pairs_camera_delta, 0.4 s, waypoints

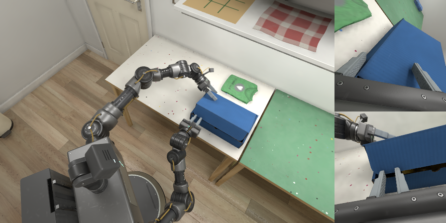R 175 40 1080, 55 -55 63, 82 48 -30, 22. L 297 -101 1168, 69 70 15, -23 42 -88, 107. Base. Camera 1060, -1 -51 -86

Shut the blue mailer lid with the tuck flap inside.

R: position x=+7 y=-5 z=+10 rotation rx=+1.8 ry=+1.1 rz=-0.9 grip=+1 | L: position x=+0 y=+1 z=+0 rotation rx=-0.3 ry=-0.1 rz=+0.2 grip=-1 | base forward=+0 left=+0 turn_left=+0.0
